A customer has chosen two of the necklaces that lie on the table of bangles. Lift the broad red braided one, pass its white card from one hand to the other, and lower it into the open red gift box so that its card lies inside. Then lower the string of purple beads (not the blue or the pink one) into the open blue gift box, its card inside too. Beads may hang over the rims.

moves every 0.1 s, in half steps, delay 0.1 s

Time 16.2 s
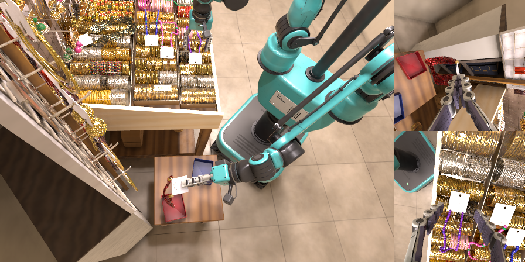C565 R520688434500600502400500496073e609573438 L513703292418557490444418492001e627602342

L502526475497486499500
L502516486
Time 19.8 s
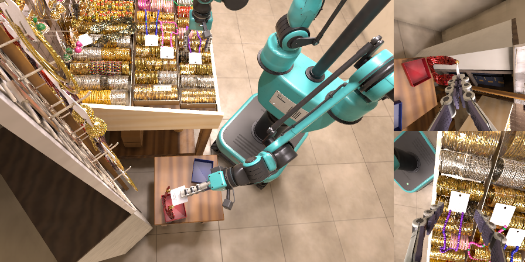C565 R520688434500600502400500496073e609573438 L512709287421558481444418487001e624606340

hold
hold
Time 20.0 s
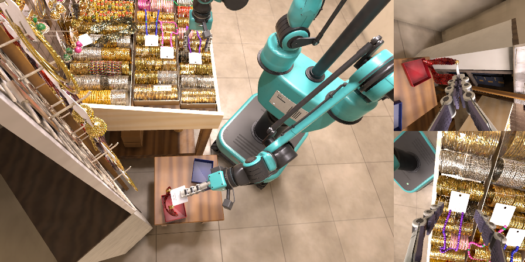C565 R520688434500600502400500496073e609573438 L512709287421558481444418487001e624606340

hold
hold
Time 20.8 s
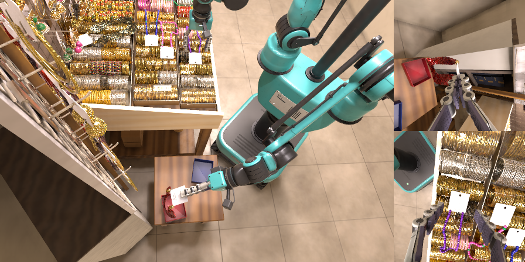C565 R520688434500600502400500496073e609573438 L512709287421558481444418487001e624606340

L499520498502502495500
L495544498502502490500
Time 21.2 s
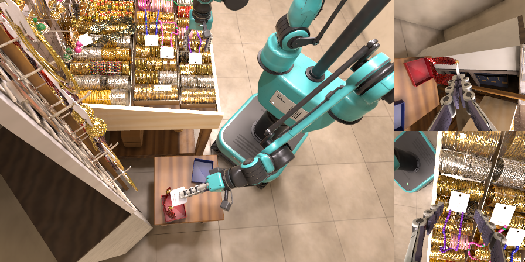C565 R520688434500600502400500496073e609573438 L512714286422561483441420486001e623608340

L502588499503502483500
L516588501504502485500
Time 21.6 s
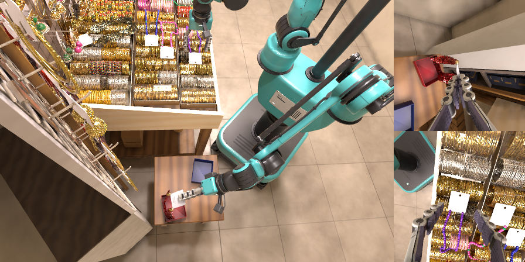C565 R520688434500600502400500496073e609573438 L512728286428567485434426486001e618616337

L538578507502500490500
L529576506
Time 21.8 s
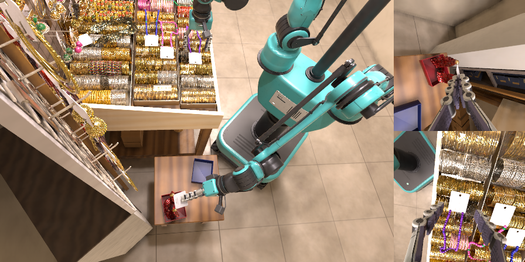C565 R520688434500600502400500496073e609573438 L515735287430569485432428485001e616620335

L517576503501500493500
L496574500502500495500
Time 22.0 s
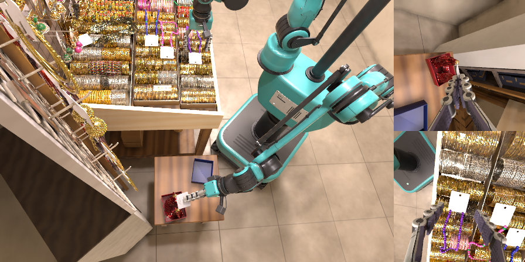C565 R520688434500600502400500496073e609573438 L517742287431571485431429485001e615623334

L479574497502500495500
L468574493502500495500
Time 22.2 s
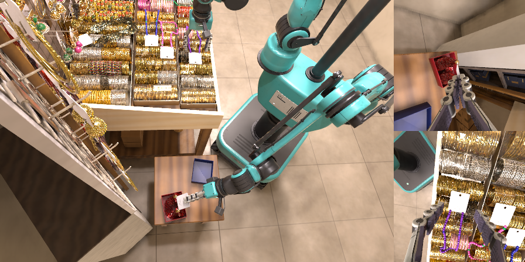C565 R520688434500600502400500496073e609573438 L517748287432572486430431485001e613628333

L464572493500500496500
L464566493500500496500
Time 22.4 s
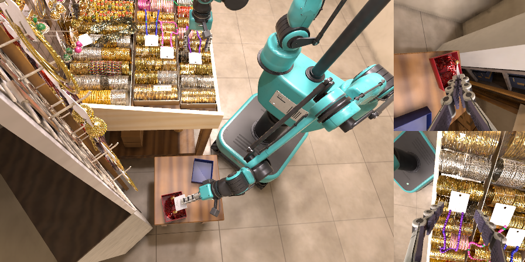C565 R520688434500600502400500496073e609573438 L514755286433573486429432484001e611634332

L465558492500500496500
L471546494499500494500
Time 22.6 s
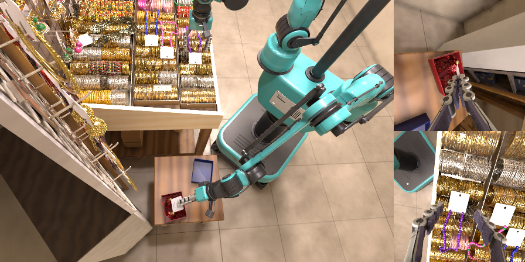C565 R520688434500600502400500496073e609573438 L510760286434574486428433484001e609641332

L475536494502500495500
L481526498500500496500
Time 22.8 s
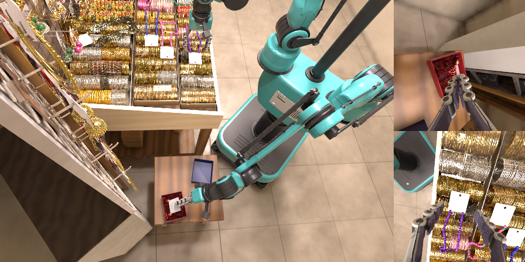C565 R520688434500600502400500496073e610573438 L508764285435575486427434484001e607646332

L488516497501500497500
hold
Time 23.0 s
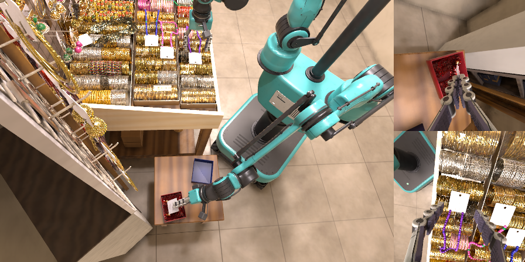C565 R520688434500600502400500496073e610573438 L506767285437576487426435484001e607649332

hold
L500500500
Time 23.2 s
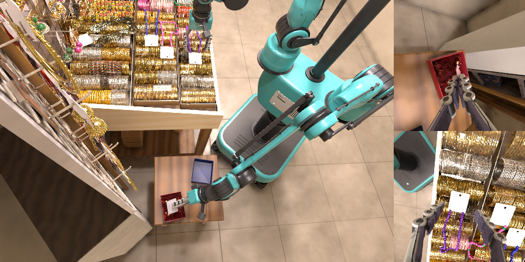C565 R520688434500600502400500496073e610573438 L506767285437576487425435484001e606651332

hold
hold
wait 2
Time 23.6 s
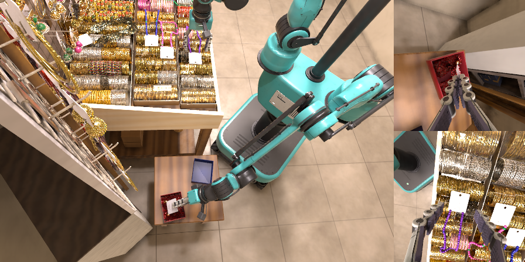C565 R520688434500600502400500496073e609573438 L506768285437576487426435484001e606651332

L500498500500500500510
L500498500500500500509
hold
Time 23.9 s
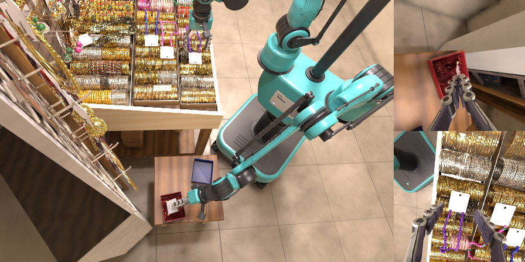C565 R520688434500600502400500496073e609573438 L506768285437576487426435484004e606651332

hold
L504494500
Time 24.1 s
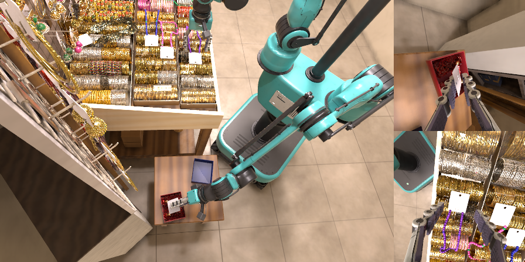C565 R519688434500600502400500496073e609573438 L505768285437576487425435484015e606652332

L510496502
L519496502
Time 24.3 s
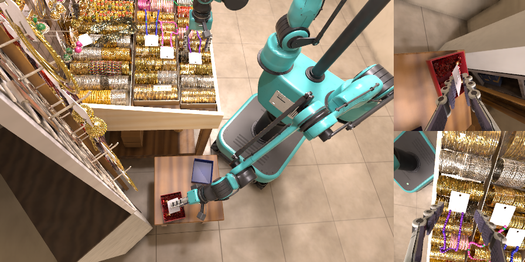C565 R520688434500600502400500496073e609573438 L505768285437576487425435484015e606651332

L534496506
L545490508
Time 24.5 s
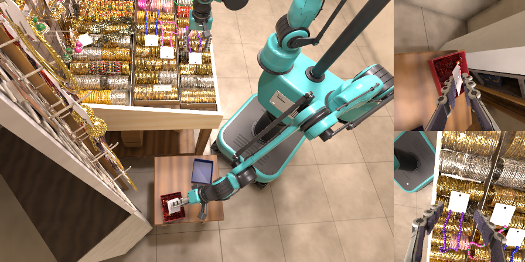C565 R520688434500600502400500496073e609573438 L506768285437576487425435484015e606651332

L548474509
L546454509500500500506
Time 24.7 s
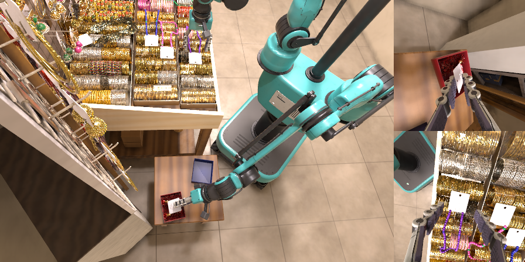C565 R520688434500600502400500496073e609573438 L510768286437576486426435484015e607649332

L542426509
L542404509502500499519
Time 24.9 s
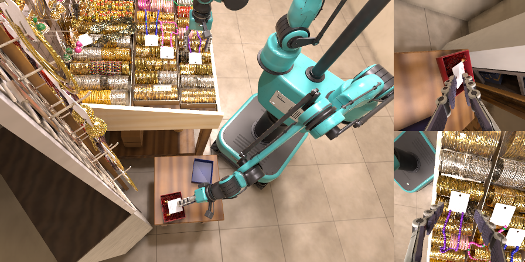C565 R520688434500600502400500496073e609573438 L513765286436576486426435484015e608645331

L546390509
L552390511500500500508
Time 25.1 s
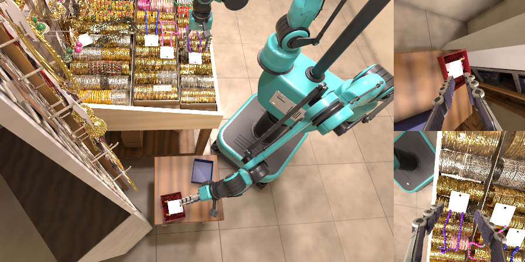C565 R520688434500600502400500496073e609573438 L517758287437576486426435484033e610637332

L546408509
L537432509
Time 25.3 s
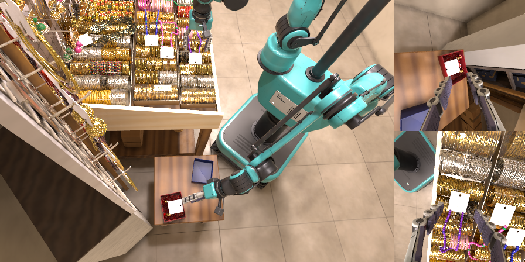C565 R520688434500600502400500496073e609573438 L519751288437576487425436484037e613628333

L521460503500500500500
hold
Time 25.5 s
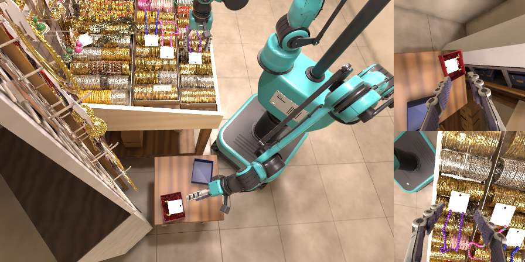C565 R520688434500600502400500496073e609573438 L524743289437576486425435484041e616621334

L504492500
hold
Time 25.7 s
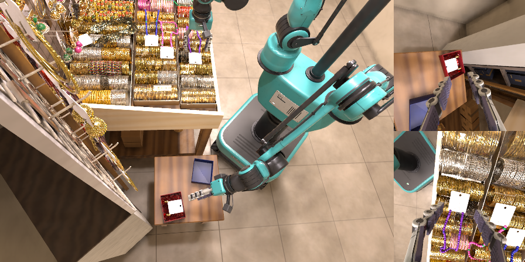C565 R520688434500600502400500496073e609573438 L525741289437576486425435484041e617619334

hold
R503508501
R503522501498498501500
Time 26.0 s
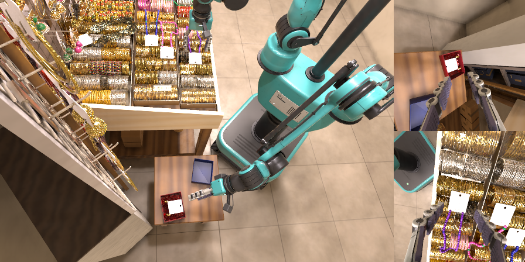C565 R520688434500600502400500496073e609573438 L525741289437576486425436484041e617619334

R503540501497498499500
R503554503496498500500
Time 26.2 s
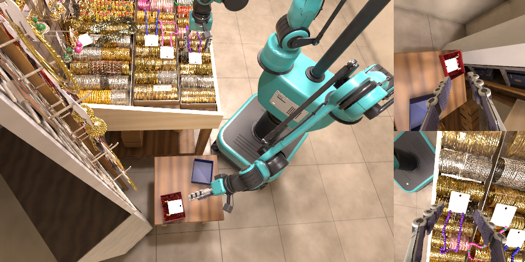C565 R520690434500600502400500496073e608574438 L525741289437576486425436484041e617619334

R503556503497500499500
R503550503
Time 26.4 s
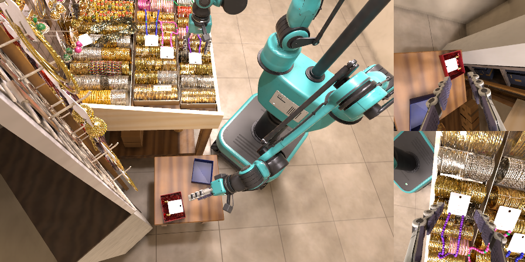C565 R520694434500600501400500495073e605574438 L525741289437576486425436484041e617619334

R504536500
R504524498
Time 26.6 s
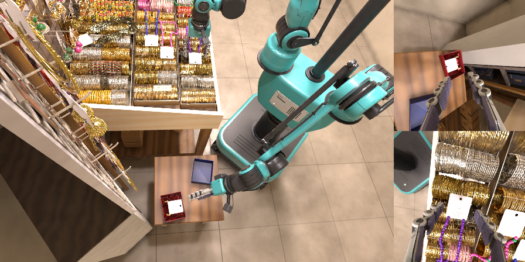C565 R520699434500600500400500495073e600574438 L525741289437576486425436484041e617619334

R504512498
R502504499
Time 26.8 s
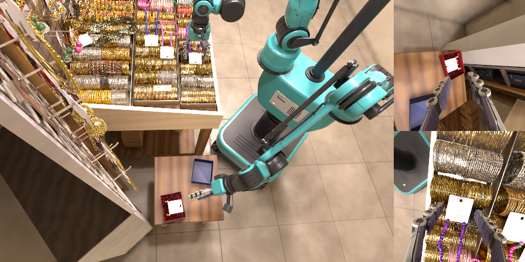C565 R520702434500600500400500496073e598575437 L525741289437576486425436484041e617619334

hold
R503498501500500500460
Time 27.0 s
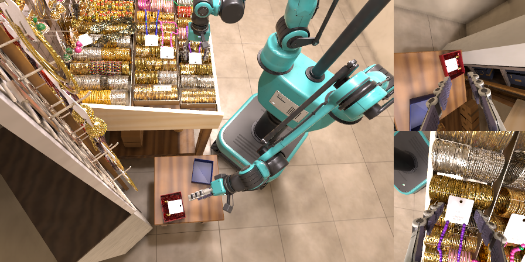C565 R520703434500600500400500496073e597575437 L525741289437576486425436484041e617619334

R503496501500500500460
R503496501500500500460
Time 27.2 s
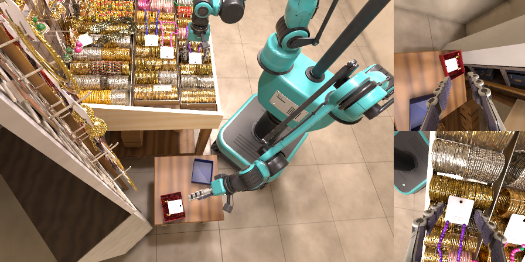C565 R520703434500600500400500496073e597575437 L525741289437576486425436484041e617619334

R503496501500500500460
R502496499500500500460
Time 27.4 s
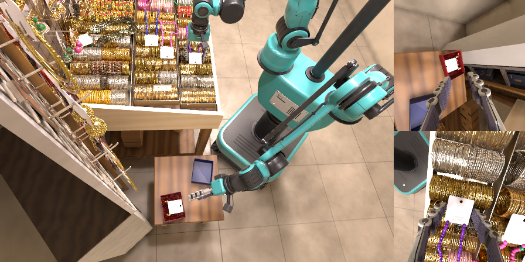C565 R520703434500600500400500496055e597575437 L525741289437576486425436484041e617619334

R502496499498500501490
R502496499498500501490
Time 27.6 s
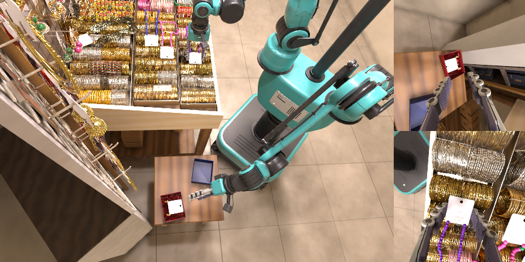C565 R520703434500600500400500496054e597575437 L525741289437576486425436484041e617619334

R503498501500500500490
R503498501
